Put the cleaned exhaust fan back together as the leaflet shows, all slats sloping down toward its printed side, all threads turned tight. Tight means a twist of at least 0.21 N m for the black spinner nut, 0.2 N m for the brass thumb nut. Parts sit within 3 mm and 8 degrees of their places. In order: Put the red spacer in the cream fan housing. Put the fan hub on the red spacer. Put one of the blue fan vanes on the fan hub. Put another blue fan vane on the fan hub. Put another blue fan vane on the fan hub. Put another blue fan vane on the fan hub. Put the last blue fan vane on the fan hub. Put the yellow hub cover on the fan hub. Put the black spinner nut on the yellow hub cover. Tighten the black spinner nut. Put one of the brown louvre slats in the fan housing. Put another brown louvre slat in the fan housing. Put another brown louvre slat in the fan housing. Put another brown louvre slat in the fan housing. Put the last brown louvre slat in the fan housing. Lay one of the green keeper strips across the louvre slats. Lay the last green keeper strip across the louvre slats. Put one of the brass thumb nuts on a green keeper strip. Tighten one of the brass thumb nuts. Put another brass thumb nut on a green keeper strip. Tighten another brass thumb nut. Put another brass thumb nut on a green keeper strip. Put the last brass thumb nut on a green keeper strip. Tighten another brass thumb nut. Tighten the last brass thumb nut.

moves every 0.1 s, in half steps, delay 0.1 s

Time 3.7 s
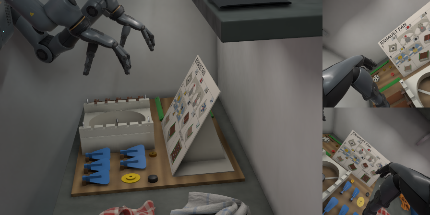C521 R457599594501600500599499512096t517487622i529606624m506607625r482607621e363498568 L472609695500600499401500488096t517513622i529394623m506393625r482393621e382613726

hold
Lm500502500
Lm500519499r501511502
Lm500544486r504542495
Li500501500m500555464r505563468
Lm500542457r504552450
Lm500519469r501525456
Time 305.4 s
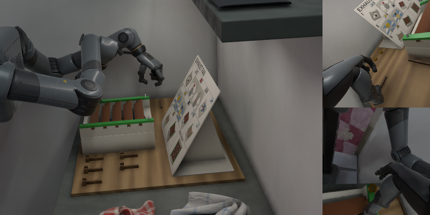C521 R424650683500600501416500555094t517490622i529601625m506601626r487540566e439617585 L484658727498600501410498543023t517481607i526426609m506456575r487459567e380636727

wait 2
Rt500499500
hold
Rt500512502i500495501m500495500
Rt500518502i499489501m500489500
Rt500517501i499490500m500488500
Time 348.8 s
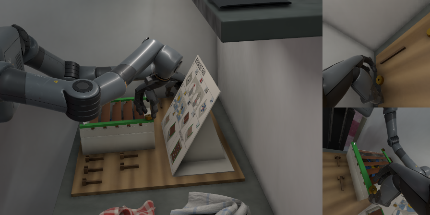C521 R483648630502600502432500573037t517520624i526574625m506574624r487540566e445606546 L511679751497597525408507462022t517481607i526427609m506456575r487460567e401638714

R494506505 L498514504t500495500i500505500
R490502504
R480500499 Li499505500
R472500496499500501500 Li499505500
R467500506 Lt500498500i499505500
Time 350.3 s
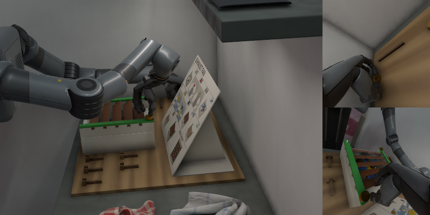C521 R482650637502600501432500573033t516524623i526574625m506574624r487540566e446607552 L511682752498597525408508462009t517472607i525438609m506456571r487460563e401638714

R492500464t502494501
R476502473t504496501 Lt502496499m500500497r500500497
R465500486
R464500503t503502500 Lm500500497r500499497
R469500517 Li499506498m500500497
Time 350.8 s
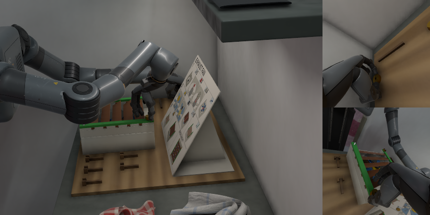C521 R478650630502600501432501573041t517516624i526574625m506574624r487540566e444607543 L511682752497597525408508462008t516472607i525438609m506456566r487460559e401638714

R482500527t501504499 Lt502499499i500504499m500499498r500499499
R496500534t499505499 Lm500499500r500499501
R511500533t498504499 Lm500500502
R524500527t495503499 Lr500500502
R533500513t495500500 Lm500500502
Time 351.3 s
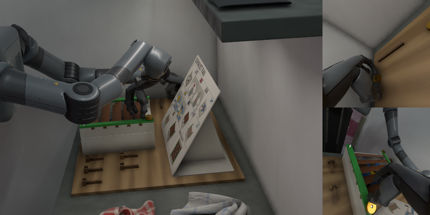C521 R475650637502600501432500574036t521521623i526574625m506574624r487540566e445607547 L511682752498597525408508462009t517472608i525438609m506455565r487458558e401638714

R534502499t496498500
R531500483t497496501 L500502500t501498499i500505498
R521500473t498496501 Lt501497499i500506498m500500499r500500499
R506500468t500495501 Li500506497m500500498r500499498
R490502466t502496501 Lt501496498i500507497m500500497
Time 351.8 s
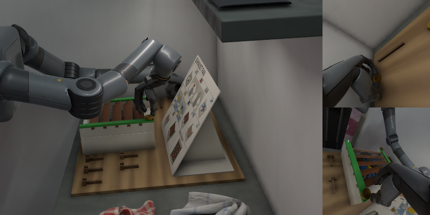C521 R483650636502600501432500573035t514522623i526574625m506574624r487540566e446606551 L511682752498597525408508462009t517472608i525438609m506455567r487458559e401638714

R477500475e493498463 Lt501495498r500499498
R468500486t505500500
R466500504t504503500
R469500517
R482500527t501505499 Lt501496498
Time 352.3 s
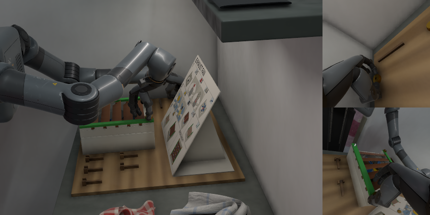C521 R477650630502600501432501573042t517515624i526574625m506574624r487540566e444607543 L511682752498597525408508462009t516472607i525438609m506455564r486457557e401638714

R494500535t499506499 Lt501498499i499504498
R511500533t498504499 Lt501499499m500500501r500501501
R524500527t496502500 Lm500500502r500501502
R533500513t496500500 Lm500500503r500501503
R534502499t497499500
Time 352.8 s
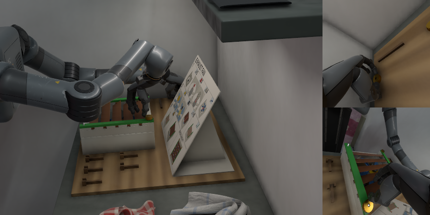C521 R477650638502600501432500574034t519523623i526574625m506574624r487540566e445607549 L511682752498597525408508462009t516472607i525438609m506456565r487458557e401638714

R529500484t497496500 Lt501498499i500505498r500500501
R521500473 Lt501497499m500500499r500500499
R506500465t500494501 Li499506498m500500498r500499498
R495502464t502494501 Lt501496498i499507497
R491502478t504496501 Lt501495498m500500498r500499498
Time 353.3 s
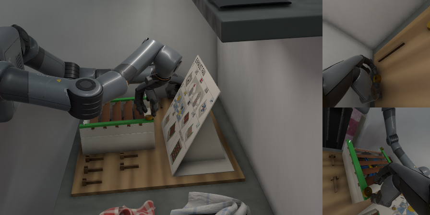C521 R483650634502600501432500573036t513521623i526574625m506574624r487540566e446606550 L511682752498597525408508462009t517472607i525438609m506455566r487458558e401638714

Rt505499501
Lt501497499i499506498
Rt502501500 Lt502499499i500504498
R497500500t501502500 Lt502498499i500505498r500500501
R483500494t501503500 L500496500t502497499i500506498
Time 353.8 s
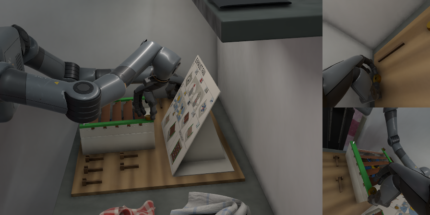C521 R482650631502600501432500573040t517517624i526574625m506574624r487540566e445607547 L511682752498597525408508462009t516472607i525438609m506455564r486457557e401638714

R468500491e493500471 L499488499
R463498501t500505499 L496470490t501498499i500505498
R468498515t500505499 L490452477t501499499i500504498m500500501r500501501
R479500527t499504499 L477448451m500500502
R494500532t499501500 L465450426m500500503r500501502
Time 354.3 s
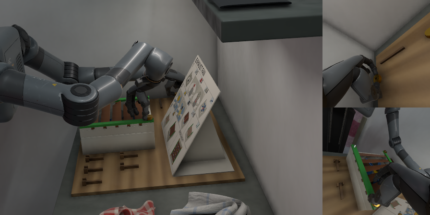C521 R475650631502600501432501573037t518520624i526574625m506574624r487540566e444607543 L510676749498597525408508462009t517472608i525438609m506455564r486457558e400639715

R510500529t499499500 L458452409t501498499i500505498m500500502r500500501
R522500524 L454452402t500497498i499506497m500500499
R531500510 L454454399t500496498r500499498
R533500497t499498500 L454454399499504501500i500507497m500500498
R531500483t499496501 L454454399499520501500t501495498e476512500
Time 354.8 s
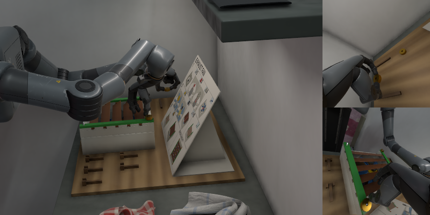C521 R477650638502600501432500573034t518523623i526574625m506574624r487540566e446607550 L498663726498597526408509462009t516472608i525438609m506455565r487458559e391645714

R524500470t498493501 L454454399499540501500m500500499r500500499
R509500462t500491501 L452454400500554503500t502495498
R492502459t502489501 L452454400501560501500
R476504465t505491501 L456460407500556500500
R466504480t507497501e490504466 L463472420499550501500
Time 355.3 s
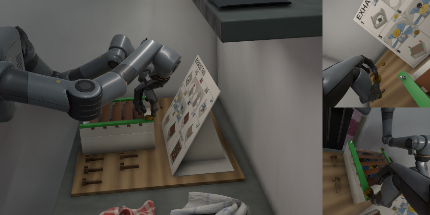C521 R482649633502600501432501573039t512518623i526574625m506574624r487540566e445607547 L486650700508597525400508498009t516472608i525438609m506456564r486457557e383647715

R466500501t505501501e495498480 L474498448499534501500
R471500518t501504500 L484520474499520501500
R482500527t499505500 L495520491t502496498
R494500532 Lt502498499i500504499
R510500532t498503500 Lt501499499m500500501r500500501
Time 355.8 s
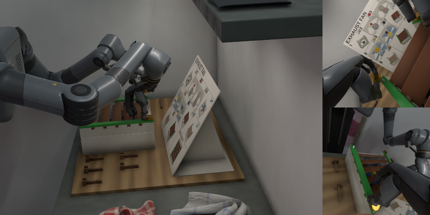C521 R474650633502600501432501573040t518517624i526574625m506574624r487540566e444607543 L480650687514597522404508526009t516472608i525438609m506456564r486457557e379648716

R523500525t497502499 L500500500m500500502r500501502
R533500513t496501499 Lm500500503
R536502497t497498499 L501502499r500501502
R529500482t498497500 L500500497500502500500
R520500468t499495501 L500498497
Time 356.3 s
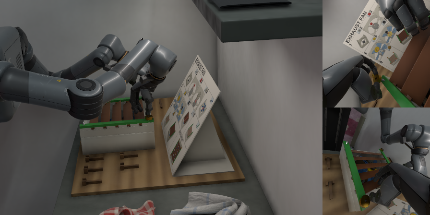C521 R480650638502600501432500573033t516524623i526574625m506574624r487540566e446606551 L480650687514597522404508525009t517472608i525438610m506456567r487458559e378648716

R506500465t500494501
R492500464t503493501
R475502469t505495501 L500498497
R464502481t506499501
R463500501t505502501
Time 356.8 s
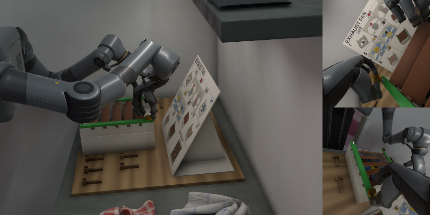C521 R480650631502600501432501573042t514515623i526574625m506574624r487540566e444607545 L480650687514597521404508526009t517472608i525438610m506456567r487459560e378648717

R471500518t503503500e499498496
R483502529t500503500
R494500532
R508500530t498502500
R523498525
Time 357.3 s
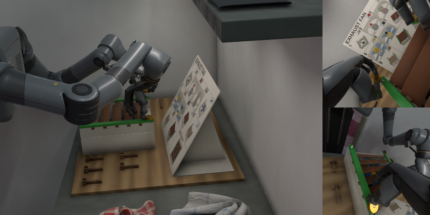C521 R474650635502600501432501574038t520519624i526574625m506574624r487540566e444607545 L480650687514597522404508526009t517472608i525438610m506456567r487459560e379647716

R533498513t496500499
R534500499t496498499
R531502483t496496500 L500500500
R523500469t497493501
R509500462t499492501
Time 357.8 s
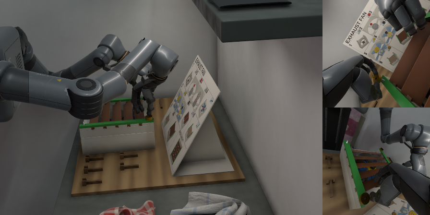C521 R481650638502600501432500573032t516525622i526574625m506574624r487540566e446606551 L480650687514597521404508526009t517472608i525438610m506456567r487459560e378647717

R495502462t501491501
R491504473t504493501 L500500497
R494504487t506497501
hold
Rt502503500
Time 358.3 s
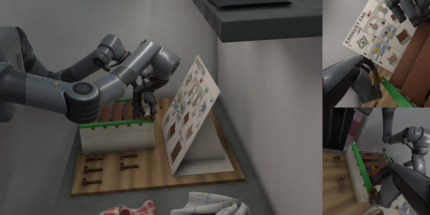C521 R481650630502600501432500573041t515516624i526574625m506574624r487540566e445607546 L480650686514597522404508526009t517472608i525438610m506456567r487459560e378647716

Rt500504500
hold
Rt500504500
hold
Rt500504499
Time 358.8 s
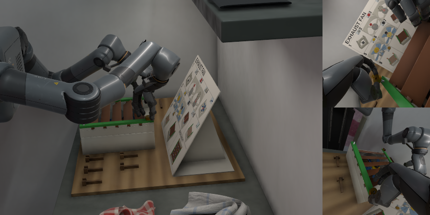C521 R481650630502600501432500573039t517518624i526574625m506574624r487540566e445607546 L480650687514597522404508526009t517472608i525438610m506456567r487459560e378647716

hold
R496500501
R486500499t500504500 L494500500
R476498497t500505500 L492502500
R470498506e498500489 L494504500
R469500517t502508499e500498497 L497504500
R479500530 L500504500
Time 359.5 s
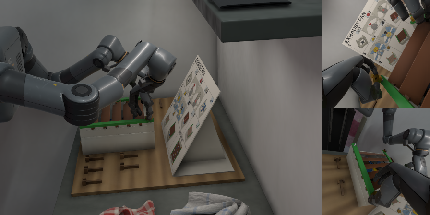C521 R477650630502600501432501573041t516516624i526574625m506574624r487540566e444607543 L479651686514597522404508526009t517472608i525438610m506456567r487459560e377648716

R493500536500498500500t500508499 L500506500
R510502534t498505499 L501506501
R523502528t497502500 L501506501
R531500513t499497500 L500506500
R533498497t499495501 L497508500
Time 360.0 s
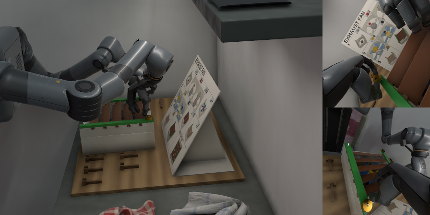C521 R477650638502600501432501573032t517525623i526574625m506574624r487540566e446607550 L479652687514597521404508526009t517472608i525438610m506456567r487459560e377648716

R528498483 Li499506497
R518500473 L499504501
R503500468t501497500 L500506500
R490502466 Lt500498499m500500499r500499499
R477500475 L497502500t500497499i499507497m500500498r500499498
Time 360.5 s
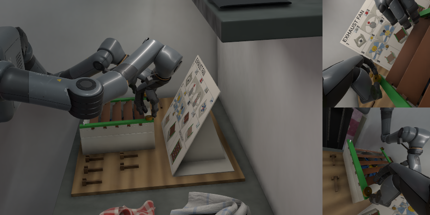C521 R483650633502600501431501573038t515519623i526574625m506574624r487540566e445606548 L479654686514597521404508526009t517472608i525438609m506456567r487459560e376648716

R467500487t503501500 Lt500499500i499505498
R464500503t502502500e495500480 Lm500501500r500501500
R468500518t502504500 Lt501499499i500505497m500500501
R480498529 Lt501498499i499506497r500500501
R494498535t499506500 Lt501497499m500499499r500499499
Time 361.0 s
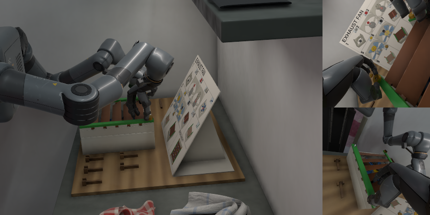C521 R476650631502600501432501573041t519516624i526574625m506574624r487540566e444607543 L479654686514597522404508526009t516472608i525438610m506456566r487459558e376648716

R511500533t497504500 Li499507497
R523500528t495503500 Lt501496498i499508496m500500498
R532500514t495500500 Lr500500499
R534500499t497498500
R528498483t498496500
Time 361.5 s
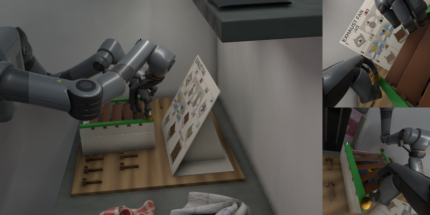C521 R478650639502600501432501573033t517524623i526574625m506574624r487540566e446607551 L479654686514597521404508526009t517472607i525438609m506455564r486458557e376648716

R518498473t500496500
R504500466
R492500467t502496500
R476500476
R467500487t504500500
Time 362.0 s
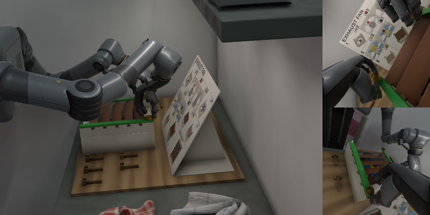C521 R482650632502600501431501573039t514518623i526574625m506574624r487540566e445606548 L479654686514597521404508526009t517472607i525438609m506455564r486458557e376648716

R464500503e495498480
R468500518t502504500
R480498529
R491498535t499506500
R510500534t498506500
